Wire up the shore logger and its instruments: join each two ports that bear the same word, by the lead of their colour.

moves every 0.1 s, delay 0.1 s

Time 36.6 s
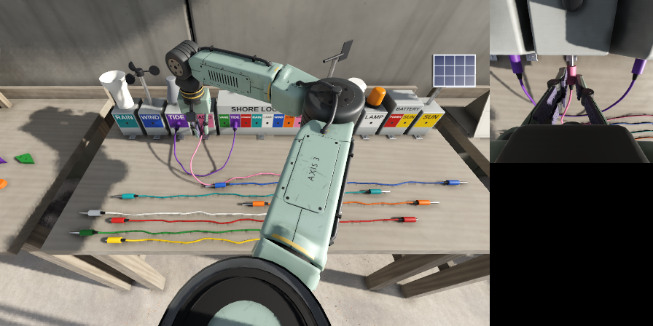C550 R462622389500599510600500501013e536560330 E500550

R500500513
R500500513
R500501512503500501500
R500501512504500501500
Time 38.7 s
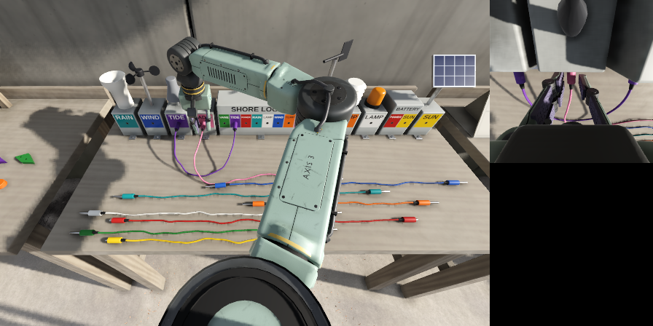C550 R462620392500599511600500501026e535559330 E500550

R523480481500509500518
R534487481500514500500e531488480
R540495482499517500500e532489478
R543501483499519500500
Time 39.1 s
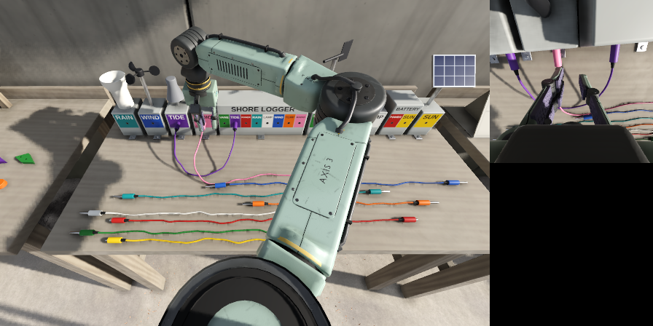C550 R472613385501599512599500487033e546554323 E500550

R543503484499520500500
R544504484499520500500
R542505485499519500500e527497475
R543505485499519500500e526496474
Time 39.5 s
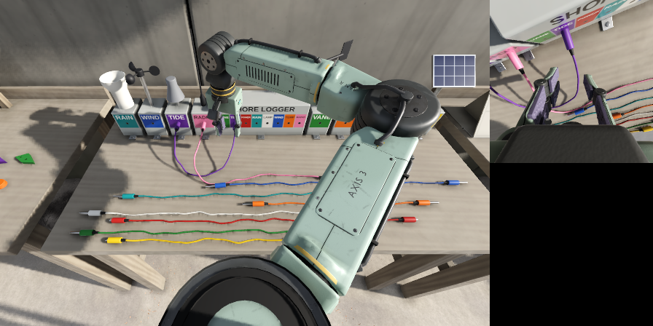C550 R490614378504599510592501460044e559553313 E500550

R543504485499519500500e525497473
R542504485500519500500e523498473
R542504485500519500500e521498472
R543504485499519500500e520499472
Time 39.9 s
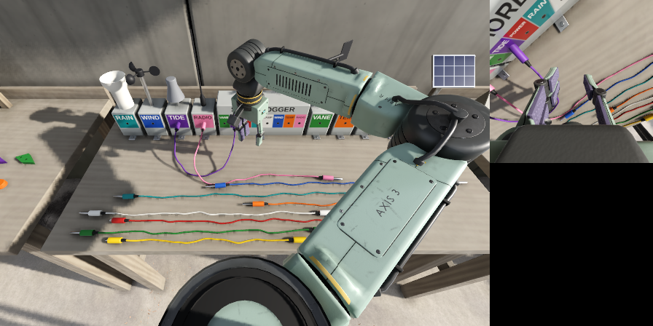C550 R508616372506599509578501437044e569552302 E500550

R543504485499519500500e518498472
R543504485499519499500
R543504484500519499500
R542503484500519500500
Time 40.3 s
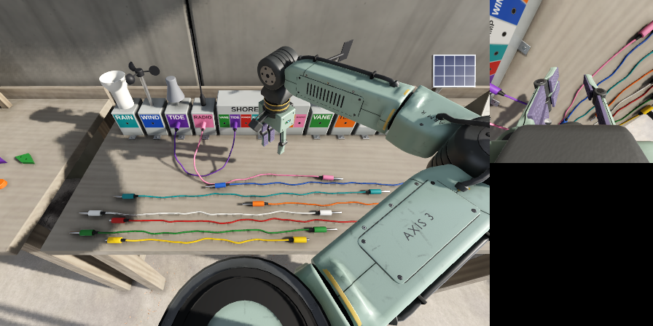C550 R525618366508599506558500419044e577552290 E500550

R543504484500520500500e513499471
R543504485499519500500e510496473
R542504485499519500500
R543504485500519500500
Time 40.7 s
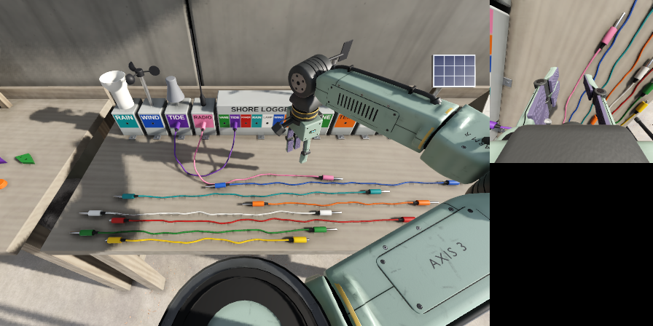C550 R543619360509600503534500406044e582552278 E500550

R543505485500519500500
R540508486499518499500
R536511487499516499500e505502482
R524514491500511500500e504504487
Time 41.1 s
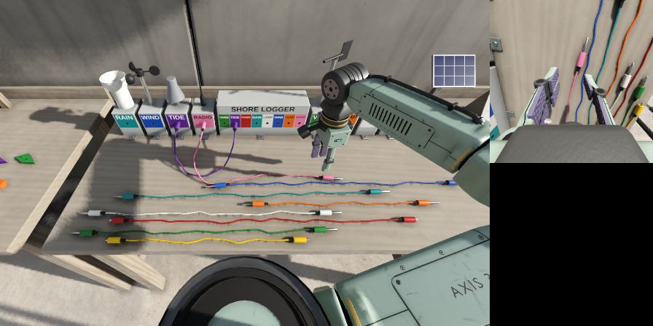C550 R559622354510600500508499400044e585553269 E500550

R513515495e502505495
R504511499e501505500
R501504500500500499500
hold
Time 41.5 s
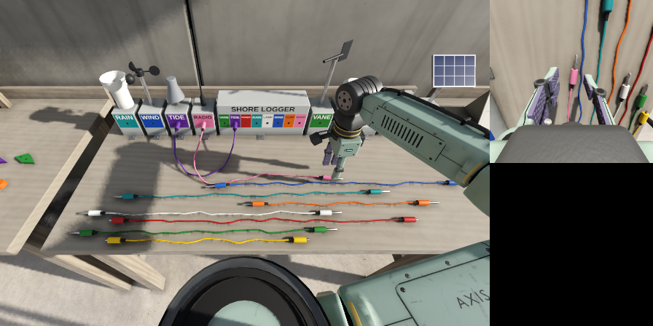C550 R565627353509600500501500400044e586555267 E500550

hold
R494504499500504500479
R489508497500508500500
R488513497500509500500
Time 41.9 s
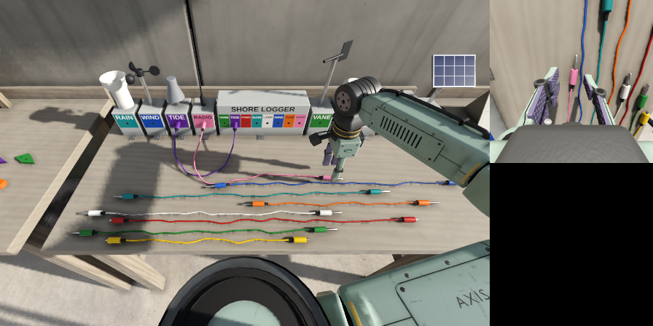C550 R563628352510599500498500400040e586555268 E500550

R493515498500508500500
R497515499500505500500
R499512500
R500507501
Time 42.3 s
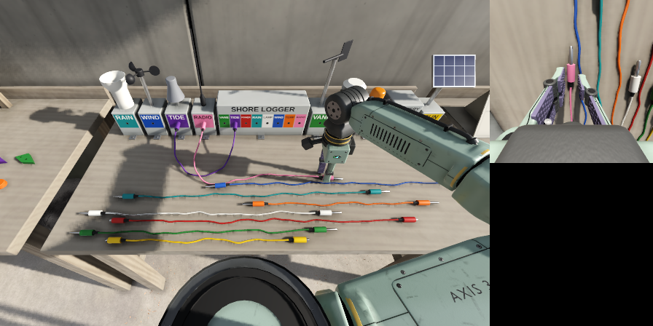C550 R561634351510599498488500401023e586558269 E500550

R500504500
R500504500
hold
R500504500500500500477
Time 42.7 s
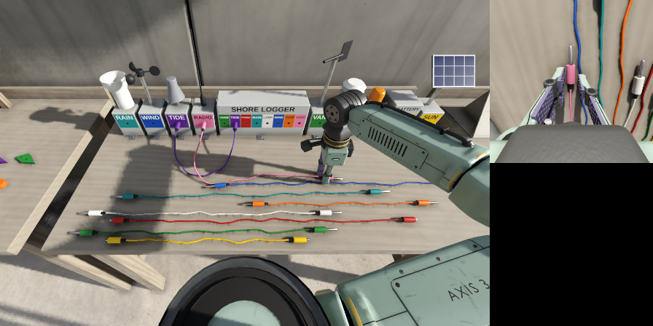C550 R561634352510599498488500401023e586558269 E500550

hold
hold
hold
hold
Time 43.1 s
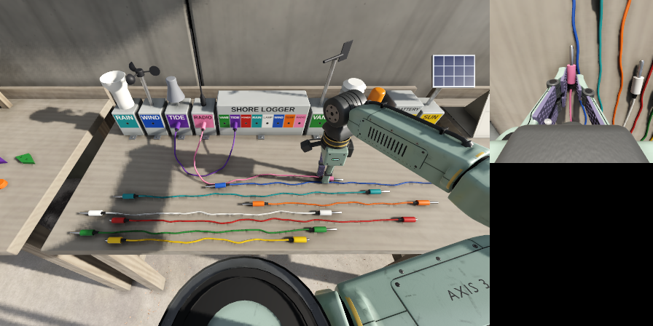C550 R561635351510599498488499401015e586558269 E500550

hold
hold
hold
hold
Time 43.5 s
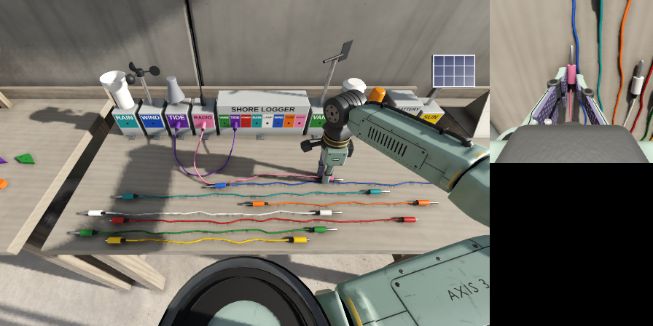C550 R561635351510599498488499401014e586558269 E500550

hold
R500493502501498500500
R500483502501495500500e498489497
R500477501501490500500
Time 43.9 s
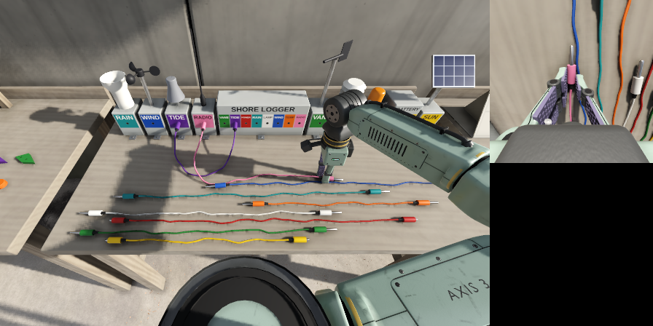C550 R560633351510599499490500401014e586557268 E500550

R500478501500485500500
R499482502500482500500
R499484503499481500500
R497485505500481500500
